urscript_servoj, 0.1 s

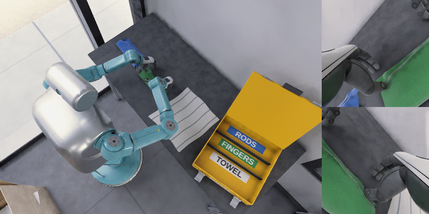R joints 72 20 -78 88 32 -75 68, 584 -62 24, -2 0 -100, 100 2 -2, 37, tips 15 20 124, 21 73 125, 4 72 125. L joints 46 13 -31 88 18 -79 20, 601 130 24, -3 1 -100, -98 19 3, 37, tips 15 -20 124, 21 -73 125, 4 -72 125. Torso joints 263. Base. Camera 118 -579 1339, 24 31 -92, 73 -69 -4
servoj([1.2595, 0.3573, -1.3691, 1.5309, 0.5585, -1.3084, 1.1827]) # right
rq_move(156) # right
set_thumb([0.015, 0.020, 0.124]) # right
set_index([0.021, 0.073, 0.125]) # right
set_middle([0.004, 0.072, 0.125]) # right
servoj([0.8029, 0.2338, -0.5497, 1.5378, 0.3145, -1.3866, 0.3524]) # left
rq_move(157) # left
set_thumb([0.015, -0.020, 0.124]) # left
set_index([0.021, -0.073, 0.125]) # left
set_middle([0.004, -0.072, 0.125]) # left
set_torso([0.263])
set_base([0.000, 0.000, 0.0000])

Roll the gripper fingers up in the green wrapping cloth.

servoj([1.2601, 0.3568, -1.3685, 1.5248, 0.5484, -1.2989, 1.1825]) # right
rq_move(159) # right
set_thumb([0.015, 0.021, 0.124]) # right
set_index([0.021, 0.072, 0.125]) # right
servoj([0.8077, 0.2334, -0.5511, 1.5291, 0.3148, -1.3704, 0.3425]) # left
rq_move(159) # left
set_index([0.021, -0.072, 0.125]) # left
